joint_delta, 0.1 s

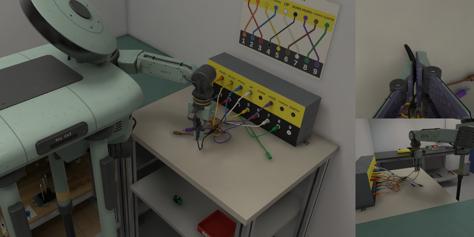R joints -61 104 77 128 -108 -91 -84, 587 -37 83, 1 0 -100, -27 96 0, 2. Torso joints 618. Base. Camera -312 -833 997, 57 58 -58, 73 -68 3

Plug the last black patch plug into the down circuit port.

R529515490509482506429498 B500500500
